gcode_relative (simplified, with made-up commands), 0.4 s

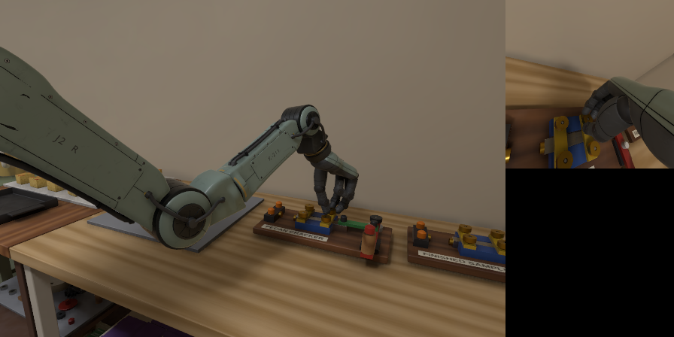R 752 -285 70, 1 0 -100, 79 -62 0, 13, tips 15 39 148, 31 70 149, 9 73 150, -13 52 68. Base. Camera -17 -432 362, 87 43 -24, 44 -90 0

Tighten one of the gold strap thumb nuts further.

G91 G1 X-0.2 Y0.3 Z0.1 A-0.1 B0.2 C-15.7 S0.0
M100 (thumb) 1.8 0.9 -0.1
M100 (middle) -0.1 -2.2 -1.7
